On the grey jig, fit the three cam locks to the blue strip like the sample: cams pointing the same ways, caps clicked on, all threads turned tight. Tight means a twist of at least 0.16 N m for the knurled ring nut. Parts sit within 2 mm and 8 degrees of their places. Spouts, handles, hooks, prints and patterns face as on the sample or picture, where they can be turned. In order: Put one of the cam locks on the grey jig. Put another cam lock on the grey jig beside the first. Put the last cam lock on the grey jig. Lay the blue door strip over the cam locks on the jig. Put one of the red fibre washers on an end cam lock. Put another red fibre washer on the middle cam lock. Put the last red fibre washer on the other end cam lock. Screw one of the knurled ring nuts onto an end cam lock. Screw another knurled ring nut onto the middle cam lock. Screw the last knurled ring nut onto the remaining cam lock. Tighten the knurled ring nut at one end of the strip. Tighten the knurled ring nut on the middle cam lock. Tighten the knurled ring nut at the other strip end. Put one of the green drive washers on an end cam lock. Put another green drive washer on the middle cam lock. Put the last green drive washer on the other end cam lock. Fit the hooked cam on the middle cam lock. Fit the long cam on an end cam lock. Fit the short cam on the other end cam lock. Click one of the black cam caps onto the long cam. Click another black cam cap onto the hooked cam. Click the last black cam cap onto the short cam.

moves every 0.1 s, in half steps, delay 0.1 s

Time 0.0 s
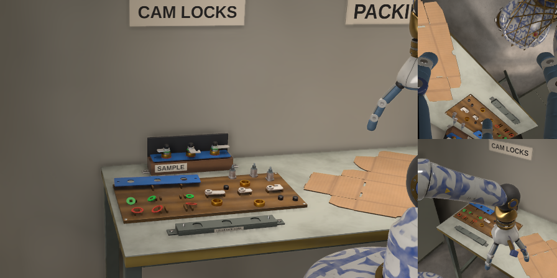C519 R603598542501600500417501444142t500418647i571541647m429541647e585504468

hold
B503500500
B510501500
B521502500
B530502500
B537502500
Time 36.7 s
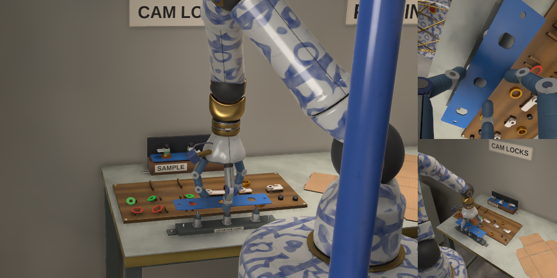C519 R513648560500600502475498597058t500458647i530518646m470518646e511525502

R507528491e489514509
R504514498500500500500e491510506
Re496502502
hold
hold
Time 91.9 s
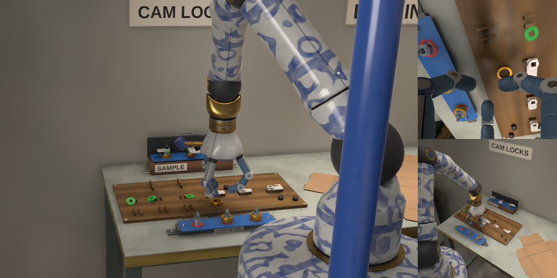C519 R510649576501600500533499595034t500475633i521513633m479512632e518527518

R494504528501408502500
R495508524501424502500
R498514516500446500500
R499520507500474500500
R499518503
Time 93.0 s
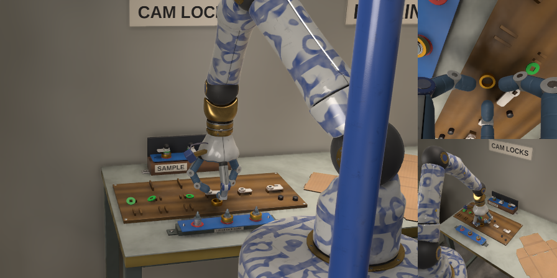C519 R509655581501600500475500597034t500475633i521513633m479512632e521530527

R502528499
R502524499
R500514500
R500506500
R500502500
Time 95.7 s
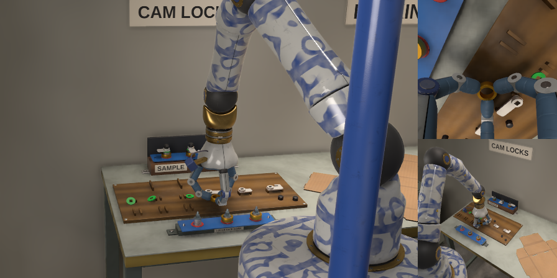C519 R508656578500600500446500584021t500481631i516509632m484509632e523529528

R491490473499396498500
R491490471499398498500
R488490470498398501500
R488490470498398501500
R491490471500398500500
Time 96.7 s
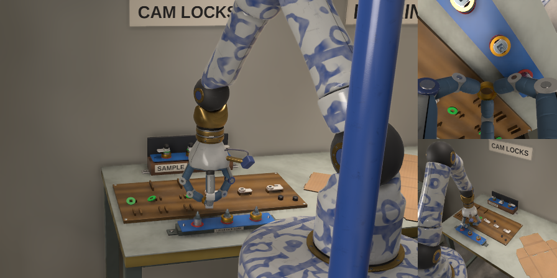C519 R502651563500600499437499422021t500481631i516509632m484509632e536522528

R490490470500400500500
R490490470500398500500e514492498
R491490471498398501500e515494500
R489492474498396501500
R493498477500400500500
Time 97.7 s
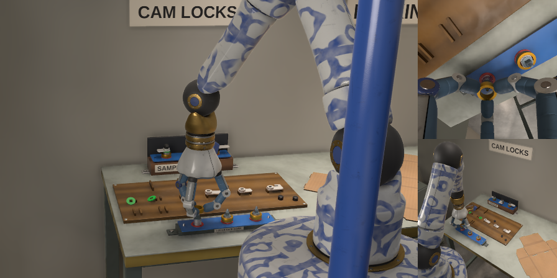C519 R498652551500600498566498425021t500481631i516509632m484509632e541523532

hold
R500500500t500503499i494496496m505496496
hold
hold
R500504500502500499500
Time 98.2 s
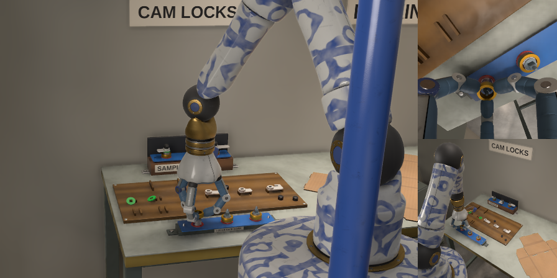C519 R498654551500600498566499425021t500480632i516508632m484508631e541523532

R500508500501498497500
R500512500
R500512500500500500500
R500510500
R500510500501500502500
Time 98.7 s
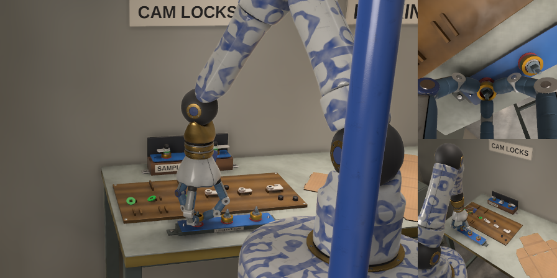C519 R498657551501600499566498425021t500480632i516508631m484508631e539525533

R500510500
R500506500501500502500
R500498500500500500500
hold
hold
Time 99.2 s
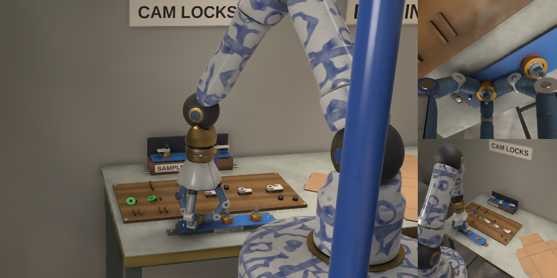C519 R498657551500600499566499425021t500480632i516508631m484508631e538525533

hold
hold
hold
R500500500500514500500t500504498m505497498
R500500500500556500500
R500500500500594500500
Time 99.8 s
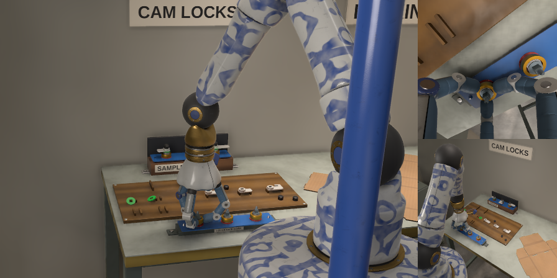C519 R498657551500600499544499410021t500481632i516508631m484509632e537524532

R500500500500610500500
R500502500500612500500
R500502500500612500500
R500500500500612500500
R500500500500612500500
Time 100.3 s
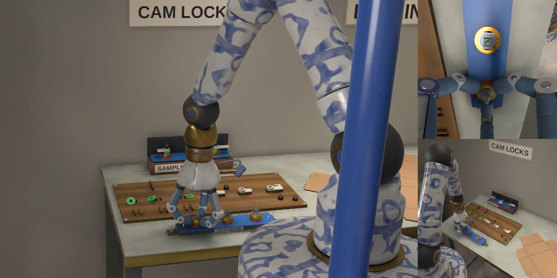C519 R498657551500600499455499411021t500481632i516508631m484509632e531523526

R500502500500612500500
R500502500499614498500
R502500499499612498500
R501500497500614500500
R501500497500612500500
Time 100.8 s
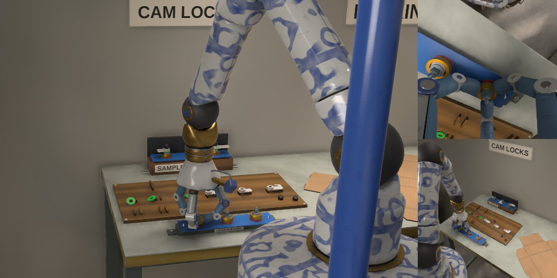C519 R498657551500600500400500494021t500481632i516508631m484509632e524523520

R500502500498610501500
R499502498498612501500
R501500497499614498500
R501502497499612498500
R501502497499610498500
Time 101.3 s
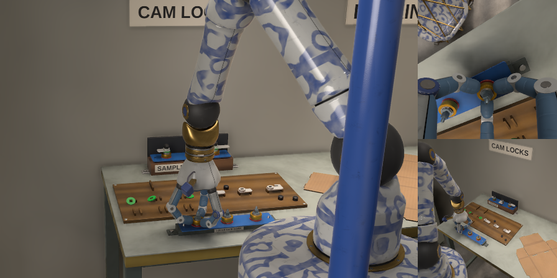C519 R498657552500600499444501583021t500481632i516508631m484509632e518524514

R501502497500612500500i495497498m506495497
R499502498500612500500
R499500498499614498500
R498502496499614498500
R500502496499612498500
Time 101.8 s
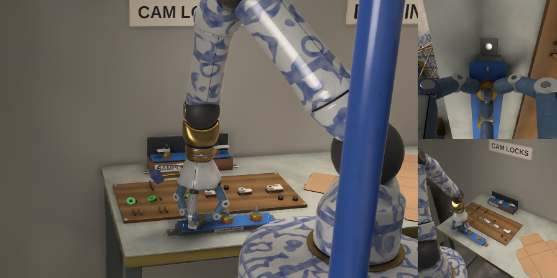C519 R498657552500600500542500591021t500481632i516509632m484509632e511527507

R501502497497612499500
R499502498499612498500
R499502498499614498500
R499502498499612498500
R499502498499612498500
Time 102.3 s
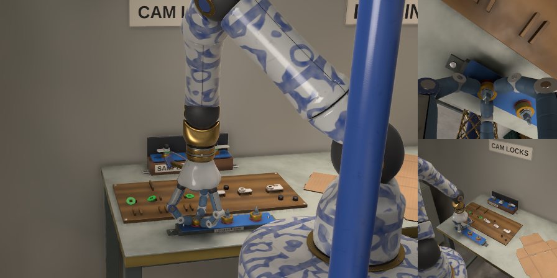C519 R498657552500600499599500510021t500481632i516509632m484508632e504531500

R501502497499612498500
R501502497499612498500
R499502498499600498500
R499502498499556498500
hold
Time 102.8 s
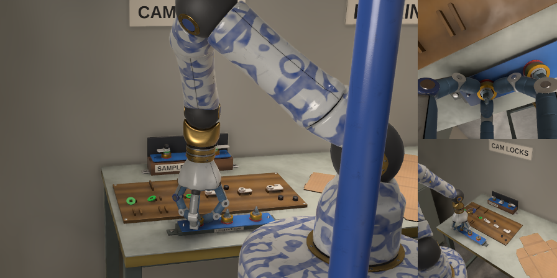C519 R498657552500600500571500430021t500481632i516508632m485508632e499535494

R500502500500502500500
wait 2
R500500500500500500500t500503499i496498498m503498498
Rt500501500i499499500m501499500
Rt500499500i501500500m499500500
Rt500498500i501501500m499500500
Rt500498500i502501500m498501500
Rt500498500
Ri501501500
Rt500500499
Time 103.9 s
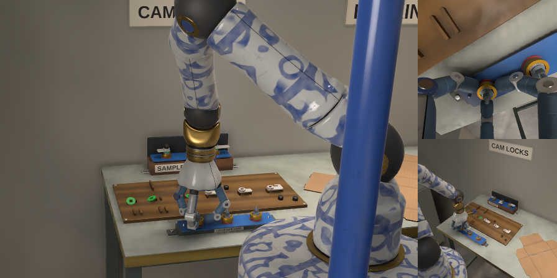C519 R498657552500600500571500430026t500478632i519509632m482510633e499535494

R500494500t500501500m499501500
R500482500t500500501i500501500
R502464499t500500501m499501500
R500446500m499501500
R500440500
R500454500499498498500i501501500
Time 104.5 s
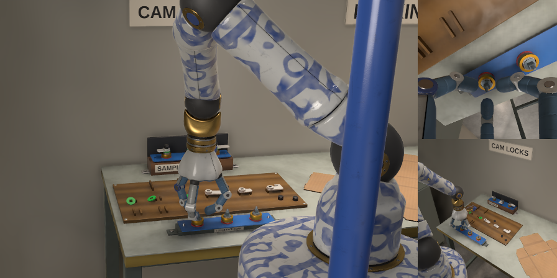C519 R498647552500600500571500430028t500478633i519510632m481511633e503530490

R500472500
R500488500
R500496500
hold
hold
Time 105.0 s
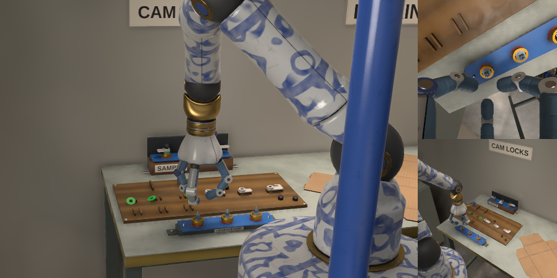C519 R498643552500600500572499430029t500478633i520511632m481511633e505528489

Rt500499501i500500501m499501501
Rt500490508i508505508m491505508
Rt500471515i525515515m474515515
Rt500455514i542525514m458524514
Rt500452506i542524507m458524507
Rt500469500i527516500m473516500
Rt500483497i514508497m486508497
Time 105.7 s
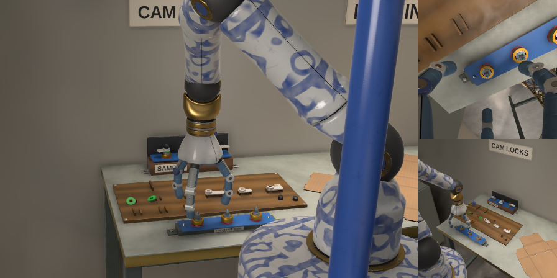C519 R498643552500600500572499430135t500425648i565538648m435538649e505528489

Ri506503498
hold
hold
R500500500502464499500t500509500i496498500m504498500
R499500503502428499500t500514500i491495500m509495500
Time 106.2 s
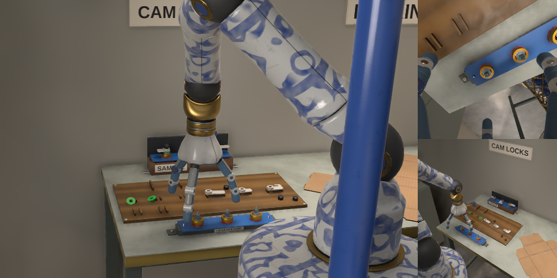C519 R498643552501600500574499432142t500419646i571541647m430540647e505527489

R501500502502414499500i490494500m510494500
R501500502500410500500t500508500i490494500m509495500
R500498500500410500500t500505500i490494500m509495500e523484519
R500498500499410503500t500505500i490494500m510495500
R500500500500412500500t500505500i490495500m510494500
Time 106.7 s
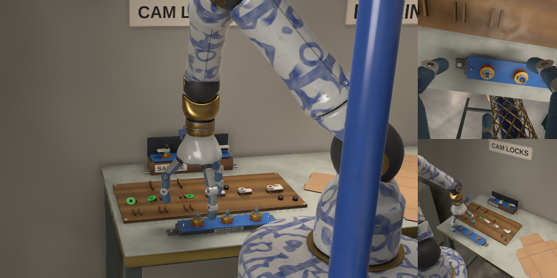C519 R498643552501600501600499506113t500435647i556532647m444532647e512523494

R500500500500412500500t500506500i490495500m509494500
R500498500500412500500t500507500i490494500m510494500
R502498499498410501500t500508500i490494500m510494500
R500500500498412501500t500508500i490494500m510494500
R500500500500412500500t500508500i490494500m510494500
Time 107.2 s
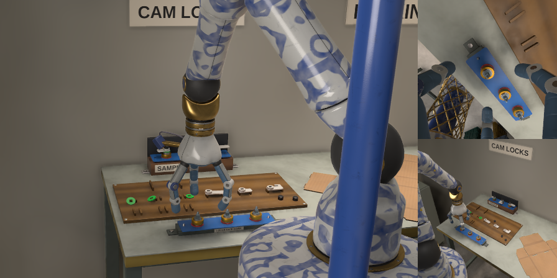C519 R498643552501600500564499577085t500445647i541524647m458524647e518519500

R501498502500412500500t500508500i489494500m511494500
R500498500498412501500t500509500i489494500m511494500
R500500500498412501500t500512500i489494500m511494500
R500500500501412502500t500512500i494496500m510494500
R500500500500412500500t500512500i495497500m505497500e514496514
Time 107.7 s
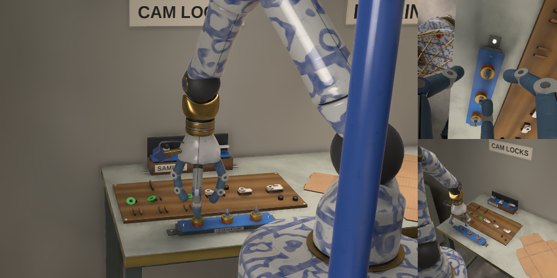C519 R498643552501600500481500598049t500461647i525515647m475515647e524517505

R502500499500410500500t500512500i496498500m504498500
R500500500498410501500t500502500i496498499m504498499
R500498500498410501500t500507497i488493495m512493495
R500498500500412500500t500504500i499499500m500500499
R500500500500412500500t500506499i495497498m504497498
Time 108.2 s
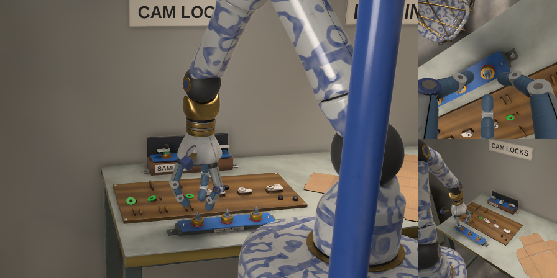C519 R498643552501600499419501559030t500471645i518510645m483510645e528516509

R500500500500412500500t500511497i489494495m510494495
R500500500500412500500t500501501i504502501m496502502
R500500500500412500500
R500500500500412500500
R500500500498412501500
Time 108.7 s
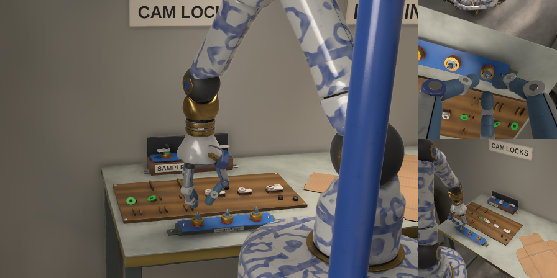C519 R498643551501600500404501473031t500476647i520511646m480511646e532516514

R502500499498412501500
R502500499500412500500
R500500500500410500500
R500504500500412500500e508502514
R500512500500412500500
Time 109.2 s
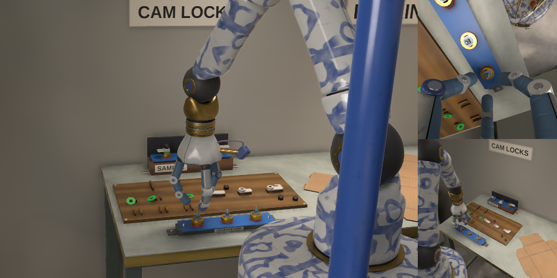C519 R498644551501600499447499415033t500475647i521512646m479512647e536516518

R500524500500410500500
R500534500500410500500
R500538500498412501500
R502536499498412501500t500502500i498499501m502499500
R501526502501410502500t500505499i495498499m506497498
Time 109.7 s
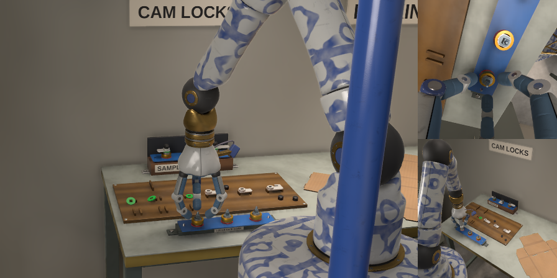C519 R498651551501600498525498403033t500475647i522512646m479512647e537521527

R500516500501416502500t500502500i499500500m502499500
R499506498500448500500t500505500i495498500m504498500
R500502500m503498501
Rt500505500i496498500m504498500
Rt500500499i496497500m501500500
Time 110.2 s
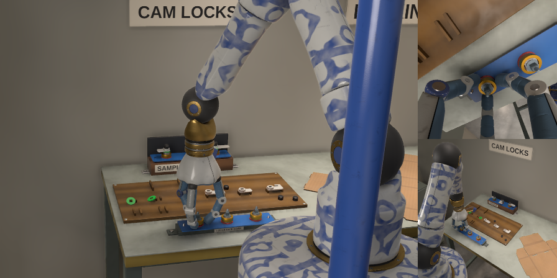C519 R498654551500600499567499426023t500481647i517510647m483510647e539523531

Rt500507496i491494495m509495495
Rt500515493i482489489m518489489
Rt500521489i476486483m525485483
Rt500520490
hold
Ri477487485
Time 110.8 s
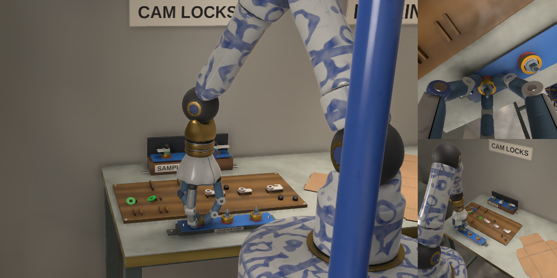C519 R498655551500600499567499426019t500482646i515509646m484509646e539523531

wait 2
R500500500500524500500
R502500499500568500500
R499500498500600500500
R499500498500610500500
R499500498500610500500
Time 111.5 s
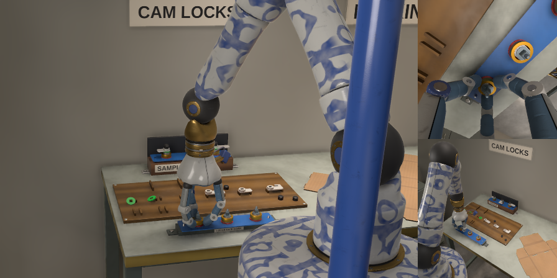C519 R498655551500600499510499401019t500482646i515509646m485508646e535522527

R499500498500612500500
R499500498500614500500
R499502498499612498500
R499502498499610498500
R500502500499612498500
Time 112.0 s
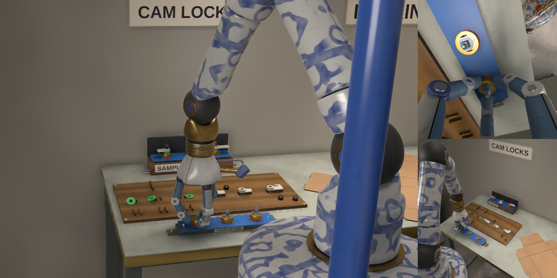C519 R498655551500600499427500432019t500482646i515509646m485508646e529521521

R499500498500612500500
R499500498500612500500
R499502498498612501500
R500502500497612499500
R499502498499612498500
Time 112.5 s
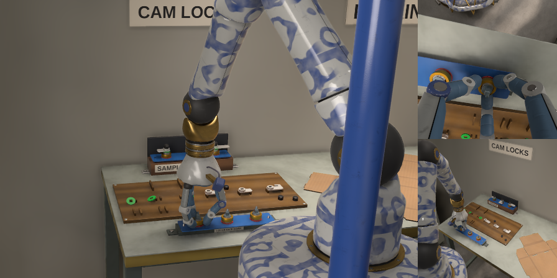C519 R498655551500600499404500527019t500483646i515509646m484509646e523522516

R501502497499612498500
R501502497500612500500
R501502497499612498500
R501502497499612498500
R501500497497612499500
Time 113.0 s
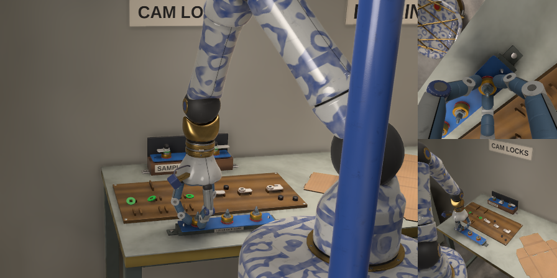C519 R498655552501600499484501599019t500483646i515509646m485509646e516523509

R501502497497612499500
R501502497499612498500
R501502497499610498500m522484485
R501502497498612496500
R501502497498612496500
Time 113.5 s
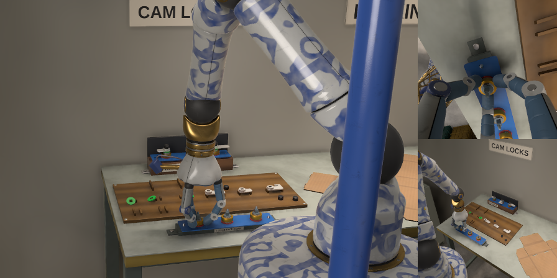C519 R498654552500600499569501573019t500483646i515508646m485509646e509526503

R500502496499612498500
R501504497497612499500
R501502497497614497500
R501502497498610496500
R501504497499610498500
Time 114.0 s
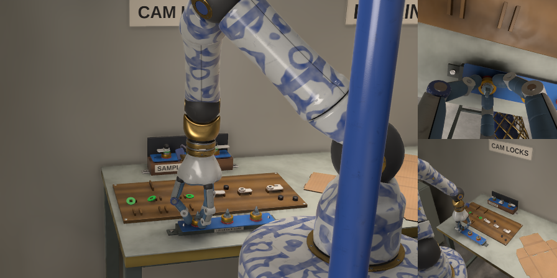C519 R498654552500600499595500469019t500483646i516508646m485509646e502531496

R501504497499588498500
R501502497497546499500
Ri476489485
hold
hold
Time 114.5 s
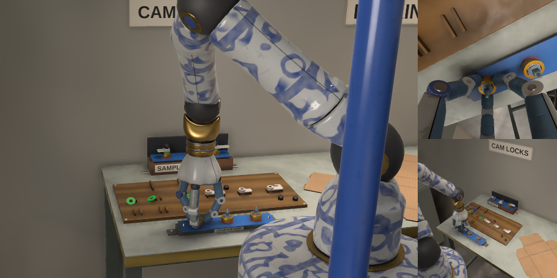C519 R498654552500600499575500434019t500483646i515508646m485509646e500534494

R500500500500500500500t500516492i479490488m519486488
Rt500507497i491496496m508494496
Rt500499500i500499500m501500500
Rt500499500i501500500m499501500
Rt500498500i502500500
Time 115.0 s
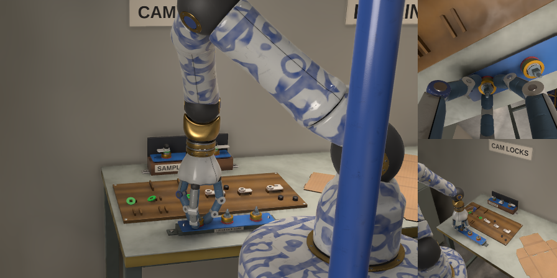C519 R498654552500600499575500434024t500480646i517510646m483510646e500534494

Rm499501500
Rt500499500i501500500
Rt500499500i501500500m499500499
R500500500500496500500i501500500
R500496500502460499500t500496500i504501500m497501500
R501490497504412498500t500496500m498501500
R501490497502386499500t500498500i502501500
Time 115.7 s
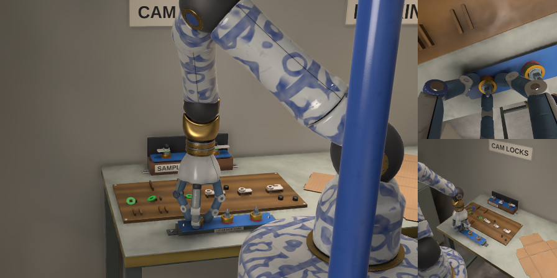C519 R498653552501600500592500460029t500477646i520510646m481511646e502531495

R502496499500382500500t500499500i501501500m499501500
R500500500500380500500i501501500m498501500
R500498500500378500500m498501501
R500498500500380500500t500499501i501501501
R501500502498380501500e527486528
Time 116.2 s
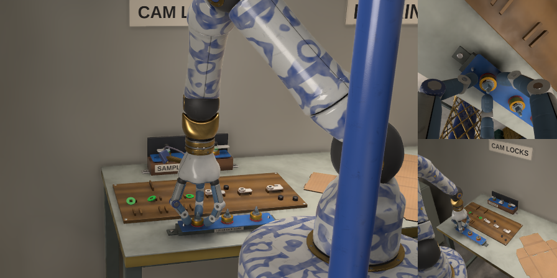C519 R498653551501600501577499563033t500476646i521512646m478512647e511525502

R500500500498380501500t500499500
R500498500500382500500
R500498500500382500500
R500500500498382501500
R500500500498380501500
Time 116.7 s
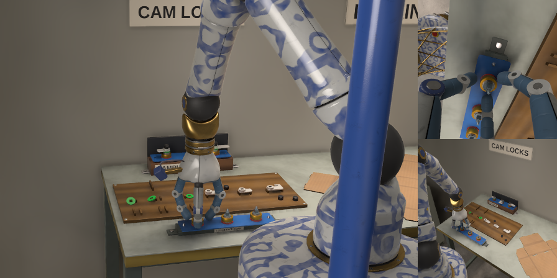C519 R498653551501600500479500598034t500475646i522512647m478512647e518522509

R502500499498380501500
R500500500500380500500
R501500502500380500500
R500500500500380500500
R500498500498382501500
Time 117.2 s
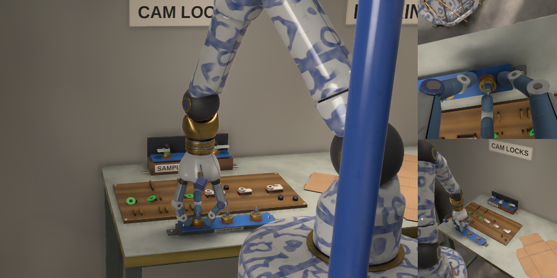C519 R498653551501600500403501525034t500475646i522512647m478512647e526520517

R500498500498382501500
R500500500500382500500
R500500500500380500500
R500500500500382500500e522502521
R502500499500380500500
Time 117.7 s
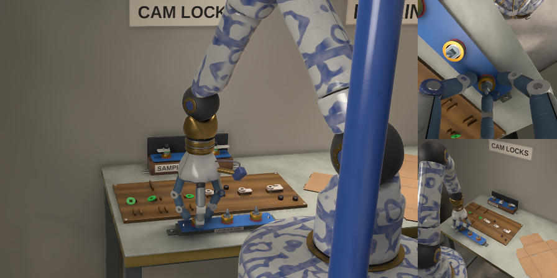C519 R498653551500600499434500425034t500475646i522512647m478512647e533521523

R502500499500382500500
R500500500498380501500
R500500500498380501500t500501501i498499500m502499500
R500506500500382500500t500503499i495497498m505497498
R502512499500386500500t500501500i498499500m501500500
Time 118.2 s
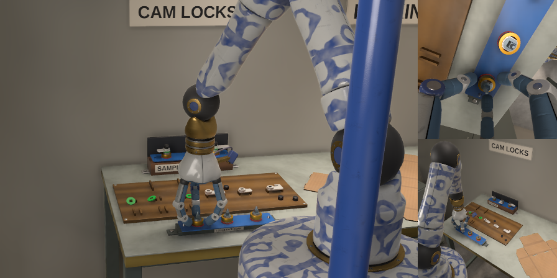C519 R498654551501600499547499412029t500476646i519511646m481511646e540523531

R500512500500420500500t500505500i495498500m504498500
hold
R500504500500494500500i497498501m504499501
R500504500t500499500i496497500m504498500
Rt500499500i500499500m502499500
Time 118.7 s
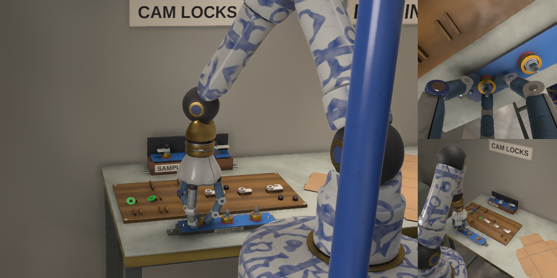C519 R498654551500600499568499426023t500479647i516510647m483509647e542524534

Rt500508497i491494496m508495496
Rt500516493i482490489m517490489
Rt500522489i475485483m525486483
Rt500520490
hold
hold
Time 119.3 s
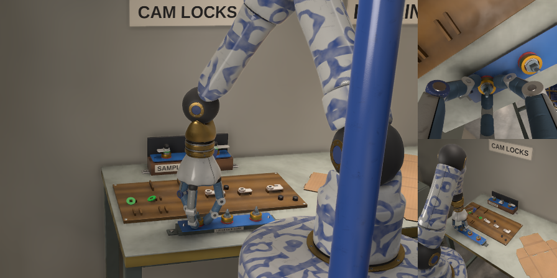C519 R498655551500600499568499426019t500482646i515509646m485508646e542524534

hold
R502502499498526501500
R502502499498570501500
R501502497500604500500
R499502498499614498500
R500502500499618498500
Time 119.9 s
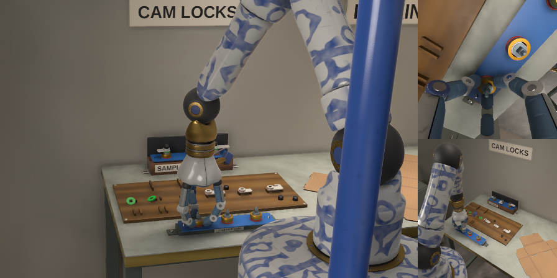C519 R498655551500600499513499401019t500482646i515508646m485508645e538523530

R502502499500616500500i476487485m523487485
R501500497500616500500
R501500497497616499500
R501500497497618499500
R501500497500616500500
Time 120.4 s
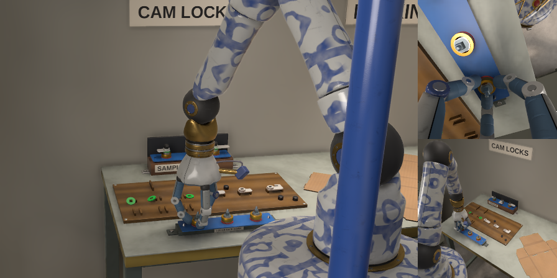C519 R498655551500600499415499447019t500482646i514509646m485508646e532522524

R499500498500614500500
R499500498499616498500
R501500497499616498500
R501500497500616500500
R501500497498616501500
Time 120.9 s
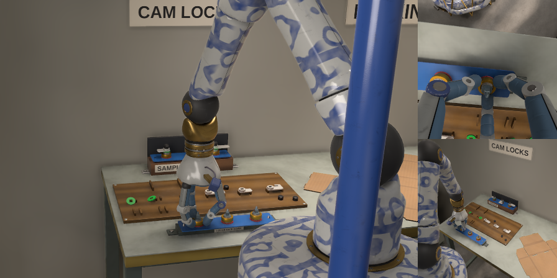C519 R498655551500600499410501544019t500482646i514509646m485509646e525521518

R499500498498618501500
R499500498499616498500
R498500496499616498500
R498500496499616498500
R499500498499616498500
